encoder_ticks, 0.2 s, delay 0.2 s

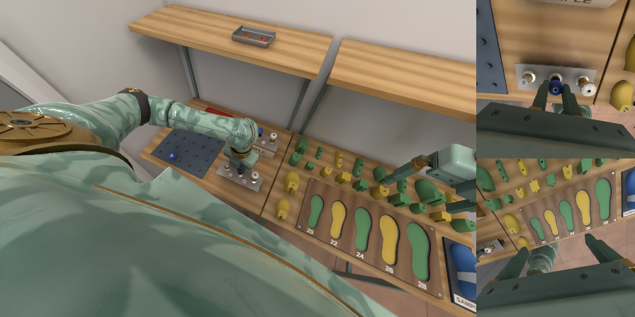R joints 98 55 -93 117 127 -108 96, 405 -243 292, 0 0 -100, 0 -100 0, 110. L joints 53 45 -82 118 87 -102 101, 336 179 86, 0 0 -100, -4 -100 0, 26. Torso joints 434. Base. Head 32 59. Camera 94 36 630, 43 27 -86, 54 -84 0
3159,2676,986,3377,3494,816,3143,110,2653,2565,1113,3392,3036,890,3202,26,434,0,0,2048,2417,2722

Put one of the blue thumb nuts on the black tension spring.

3159,2676,986,3376,3494,816,3142,110,2665,2565,1099,3389,3039,898,2596,16,434,0,0,2048,2417,2722
